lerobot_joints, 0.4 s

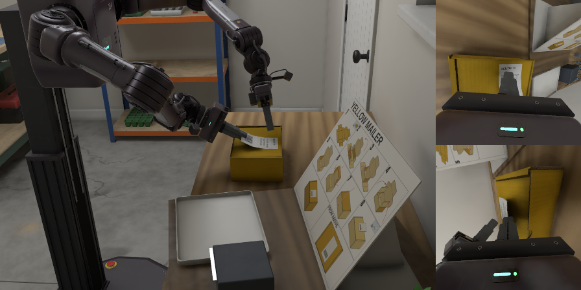R joints 71 24 -125 107 37 -79 -6, 517 -20 106, 88 2 -47, -47 -2 -88, 0. L joints 91 28 -114 81 -34 11 -27, 599 17 121, 21 -51 -83, 1 -85 53, 0. Torso joints 831. Base. Camera 640 -1331 728, -14 89 -44, 99 12 -5
{"right_j1.pos": 71.2, "right_j2.pos": 24.0, "right_j3.pos": -125.2, "right_j4.pos": 106.7, "right_j5.pos": 37.1, "right_j6.pos": -78.6, "right_j7.pos": -5.5, "right_grip.pos": 0, "left_j1.pos": 90.9, "left_j2.pos": 28.1, "left_j3.pos": -113.7, "left_j4.pos": 81.2, "left_j5.pos": -33.6, "left_j6.pos": 11.0, "left_j7.pos": -27.4, "left_grip.pos": 0, "t1.pos": 831.3, "forward.pos": 0.0, "left.pos": 0.0, "turn_left.pos": 0.0}

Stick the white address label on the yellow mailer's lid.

{"right_j1.pos": 71.0, "right_j2.pos": 23.3, "right_j3.pos": -126.2, "right_j4.pos": 106.1, "right_j5.pos": 37.6, "right_j6.pos": -78.7, "right_j7.pos": -5.1, "right_grip.pos": 14, "left_j1.pos": 87.3, "left_j2.pos": 23.4, "left_j3.pos": -113.5, "left_j4.pos": 77.6, "left_j5.pos": -31.8, "left_j6.pos": 8.4, "left_j7.pos": -26.8, "left_grip.pos": 0, "t1.pos": 831.4, "forward.pos": -0.1, "left.pos": 0.0, "turn_left.pos": 0.0}
